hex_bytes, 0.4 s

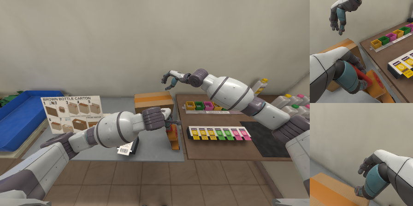R 81 459 636, -52 84 14, -27 -32 91, 40, tips 22 27 153, 34 88 154, 9 88 154. L 87 554 352, 26 97 -3, -13 0 -99, 16, tips 22 -35 154, 34 -71 154, 8 -72 154. Base. Head 0 46. Camera 1533, 0 72 70, 100 0 0

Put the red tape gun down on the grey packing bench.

800800800800800800A8B8008008008008008008008008004ED7FD901800800800FD6800800800800800800800800800800800800800800
